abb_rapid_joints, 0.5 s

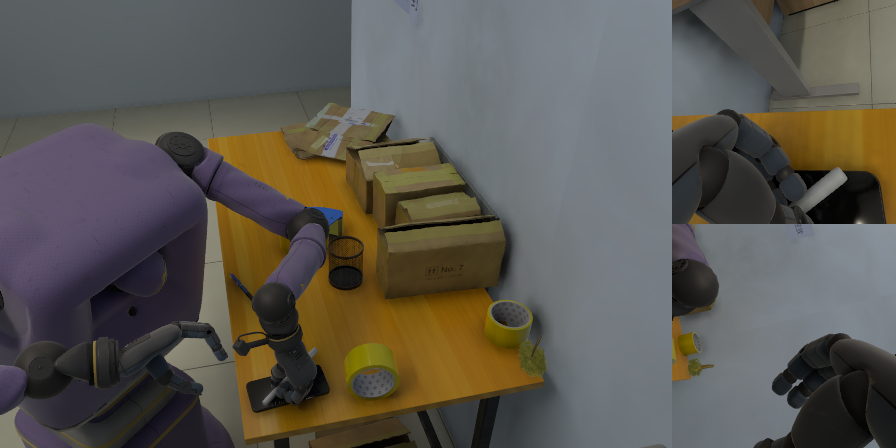R joints 123 66 -101 127 -128 15 -164, 549 -144 290, 71 33 -62, 11 82 56, 39, tips 17 13 106, 26 68 106, 7 68 106. L joints 77 21 -72 100 52 -96 69, 520 59 18, -37 1 -93, -93 3 37, 2, tips 15 -16 107, 26 -34 97, 7 -34 97. Torso joints 201. Camera 1017 -539 940, -44 69 -57, 85 53 -1
T_ROB_R: MoveAbsJ [122.9,65.6,-101.0,127.5,-128.1,14.8,-164.3], vmax, fine, tool0;
T_ROB_R: g_MoveTo 39.4;
T_ROB_R: Set_thumb [16.6,12.8,105.5];
T_ROB_R: Set_index [26.3,67.9,106.5];
T_ROB_R: Set_middle [7.2,67.9,106.5];
T_ROB_L: MoveAbsJ [76.7,21.0,-71.8,100.2,52.2,-96.3,68.9], vmax, fine, tool0;
T_ROB_L: g_MoveTo 2.5;
T_ROB_L: Set_thumb [15.1,-16.4,107.2];
T_ROB_L: Set_index [26.3,-34.5,96.9];
T_ROB_L: Set_middle [7.2,-34.5,96.9];
Set_torso [201.3];

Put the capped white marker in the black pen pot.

T_ROB_R: MoveAbsJ [118.4,63.6,-99.6,123.3,-121.7,13.6,-171.5], vmax, fine, tool0;
T_ROB_R: Set_thumb [16.6,12.9,105.5];
T_ROB_R: Set_index [26.3,67.8,106.5];
T_ROB_R: Set_middle [7.2,68.6,106.5];
T_ROB_L: MoveAbsJ [71.2,18.6,-66.5,95.9,48.9,-98.0,63.5], vmax, fine, tool0;
T_ROB_L: g_MoveTo 0.0;
T_ROB_L: Set_thumb [14.2,-40.2,101.8];
T_ROB_L: Set_index [26.3,-31.4,94.1];
T_ROB_L: Set_middle [7.2,-24.6,89.6];
Set_torso [252.4];
